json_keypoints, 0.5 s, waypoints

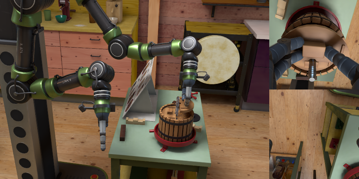R 338 -300 188, 0 0 -100, -26 97 1, 126, tips 0 -75 146, 12 74 147, -12 74 147. L 639 -16 218, -1 0 -100, 6 -100 0, 29, tips 0 23 145, 12 -23 147, -12 -23 147. Base. Camera 606 -1233 856, -14 89 -44, 99 17 2
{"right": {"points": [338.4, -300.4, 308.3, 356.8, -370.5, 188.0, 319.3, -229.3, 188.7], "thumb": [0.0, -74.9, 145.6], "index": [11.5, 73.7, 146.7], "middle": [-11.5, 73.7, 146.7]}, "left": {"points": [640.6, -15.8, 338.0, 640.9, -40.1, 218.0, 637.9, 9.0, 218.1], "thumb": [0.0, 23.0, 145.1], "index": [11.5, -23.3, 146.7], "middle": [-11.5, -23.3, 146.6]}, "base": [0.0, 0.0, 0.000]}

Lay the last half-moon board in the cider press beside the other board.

{"right": {"points": [338.3, -300.3, 308.3, 356.8, -370.4, 188.0, 319.2, -229.2, 188.6], "index": [11.5, 73.6, 146.8], "middle": [-11.5, 73.6, 146.8]}, "left": {"points": [636.8, -17.1, 320.2, 637.7, -33.6, 200.1, 635.8, 0.6, 200.2], "thumb": [0.0, 16.8, 143.4], "index": [11.5, -18.4, 145.6], "middle": [-11.5, -18.3, 145.5]}, "base": [0.0, 0.1, 0.000]}
